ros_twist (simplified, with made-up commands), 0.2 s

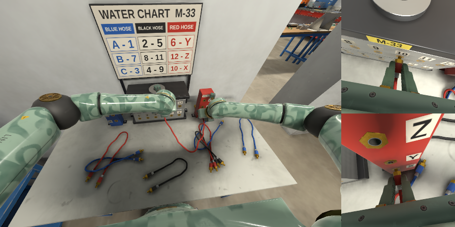R 558 -255 57, 54 0 -84, 1 -100 1, 14. L 558 -21 134, 59 0 -81, 0 -100 0, 14. Base. Camera 133 -9 581, 66 -8 -74, -12 -99 0

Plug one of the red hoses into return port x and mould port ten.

right_twist: {linear: {x: 0.000, y: 0.000, z: 0.000}, angular: {x: 0.00, y: 0.00, z: 0.00}}
right_gripper: {position: 0.000}
left_twist: {linear: {x: 0.000, y: 0.000, z: 0.000}, angular: {x: 0.00, y: 0.00, z: 0.00}}
left_gripper: {position: 0.000}
cmd_vel: {linear: {x: 0.000, y: 0.000}, angular: {z: 0.00}}
